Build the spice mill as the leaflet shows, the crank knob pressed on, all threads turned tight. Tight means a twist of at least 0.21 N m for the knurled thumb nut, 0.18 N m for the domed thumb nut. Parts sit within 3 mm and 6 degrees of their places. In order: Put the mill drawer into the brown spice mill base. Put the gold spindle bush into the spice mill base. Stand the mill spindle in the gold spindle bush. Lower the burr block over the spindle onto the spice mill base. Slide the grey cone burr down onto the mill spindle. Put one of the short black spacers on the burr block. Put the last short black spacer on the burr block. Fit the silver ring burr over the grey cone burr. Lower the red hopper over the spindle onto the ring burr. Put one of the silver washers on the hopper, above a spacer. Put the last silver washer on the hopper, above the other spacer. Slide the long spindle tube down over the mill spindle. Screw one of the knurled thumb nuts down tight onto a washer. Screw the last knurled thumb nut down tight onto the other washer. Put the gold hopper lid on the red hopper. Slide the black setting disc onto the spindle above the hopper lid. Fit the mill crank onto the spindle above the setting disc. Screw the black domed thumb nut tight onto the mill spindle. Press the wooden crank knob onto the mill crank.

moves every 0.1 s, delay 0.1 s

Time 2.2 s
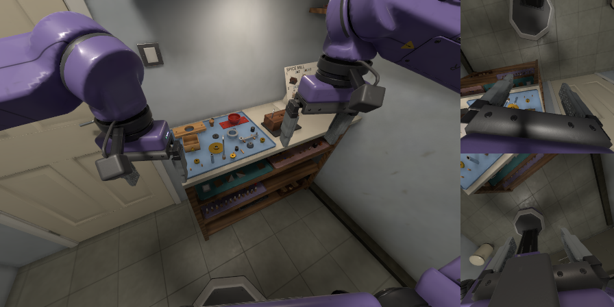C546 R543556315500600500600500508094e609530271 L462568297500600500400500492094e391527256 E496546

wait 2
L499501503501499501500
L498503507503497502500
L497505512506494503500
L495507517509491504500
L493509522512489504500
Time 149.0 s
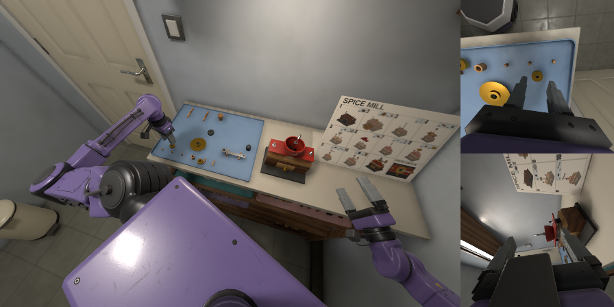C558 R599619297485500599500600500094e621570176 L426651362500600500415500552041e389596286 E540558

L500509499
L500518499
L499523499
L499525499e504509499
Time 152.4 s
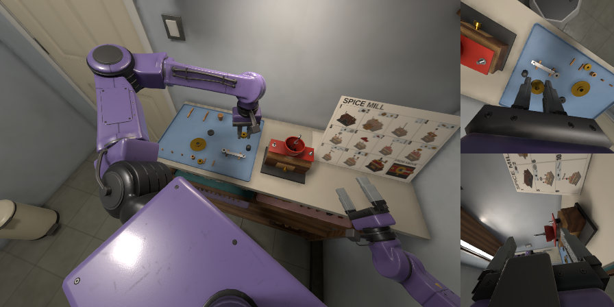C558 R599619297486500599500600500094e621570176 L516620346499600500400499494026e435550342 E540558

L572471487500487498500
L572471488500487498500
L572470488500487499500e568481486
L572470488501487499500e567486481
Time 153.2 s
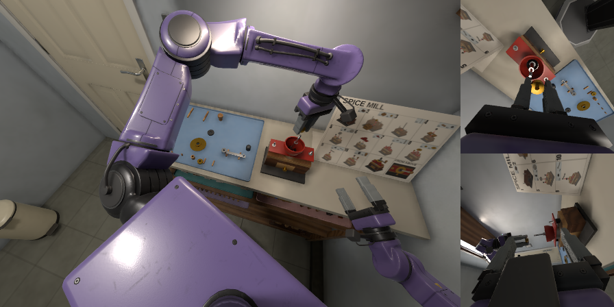C558 R599619297485500599500600500094e621570176 L565601338499600500407499464026e482536334 E540558

L549495492500491498500
L531513496501494499500
L516528499e516516496
L506538501e506518505
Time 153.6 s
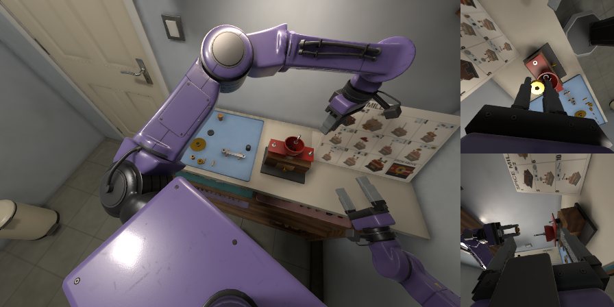C558 R599620297485500599500600500094e621570176 L582598335499600500412499453026e499539325 E540558

L501543502
L500544501
L500543501
L500538500
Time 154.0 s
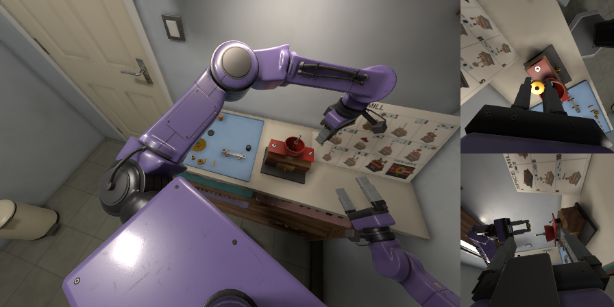C558 R599620297485500599500600500094e621570176 L584614335500600500412500452026e502546327 E540558

L500532500
L499524500e501513504
L499516500e500510503
L500509500
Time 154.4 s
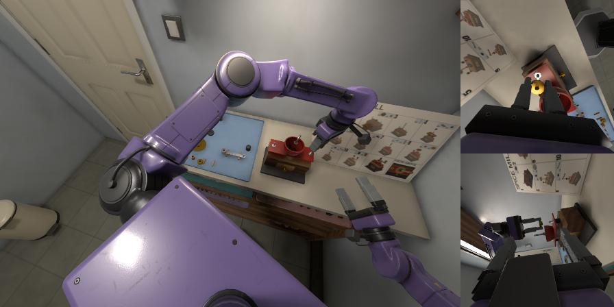C558 R599620297485500599500600500094e621570176 L584624335500600501412500453026e502550328 E540558

L500505500
hold
hold
hold
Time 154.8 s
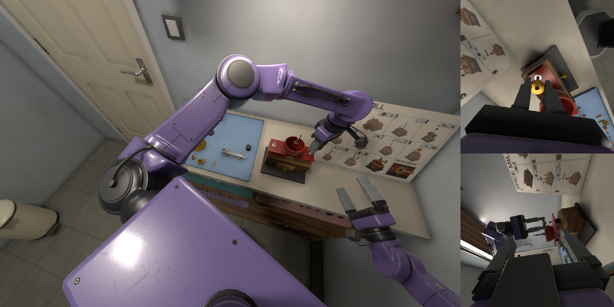C558 R599619297485500599500600500094e621570176 L584627335500600501412500452026e503551328 E540558

L500501500
L500503500499500500500
L500506499
L499509499499500499500
L499512499499500499500
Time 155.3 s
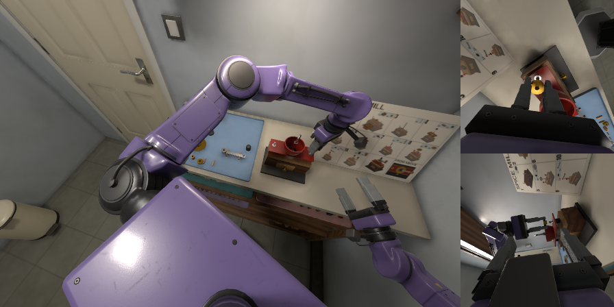C558 R599619297485500599500600500094e621570176 L584628335500600500412500452026e503552328 E540558

L499512499
L500511500
L500508500500504500500
L500505500500523500500
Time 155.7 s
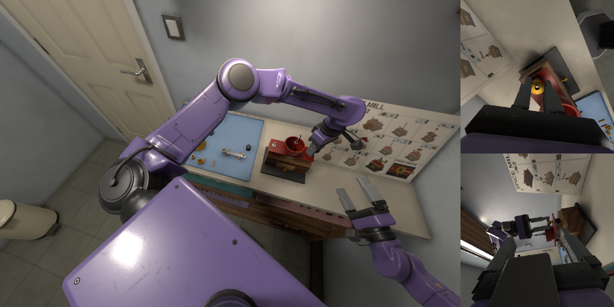C558 R599619297485500599500600500094e621570176 L584632334501600499412500452026e503553329 E540558

L499502499500545500500e497512506
L499501500500561500500
L499501500500568500500e496518508
L499501500500570500500
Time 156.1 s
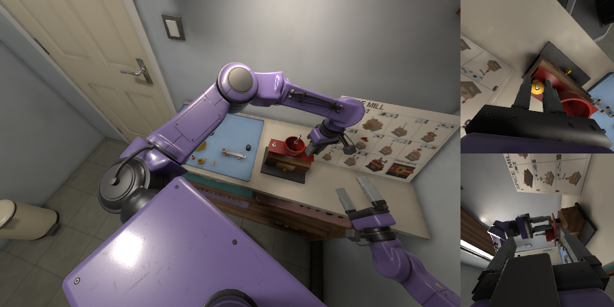C558 R599619297485500599500600500094e621570176 L584633334500600499400500501026e502558331 E540558

L499501500500571500500
L499501500500571500500e497517505
L499501500500570500500
L499501500500570500500
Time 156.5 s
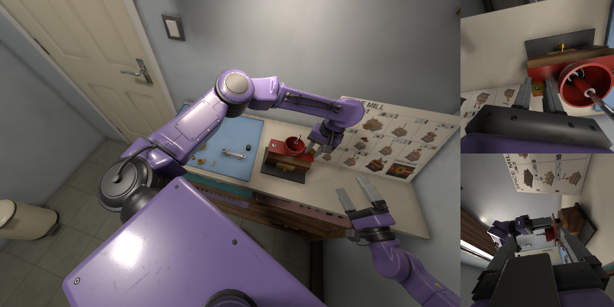C558 R599619297485500599500600500094e621570176 L583633335500600499426500568026e501561332 E540558

L500501500500570501500e498517502
L500501501500571501500
L500501501500570500500
L500501500500570500500e499513502
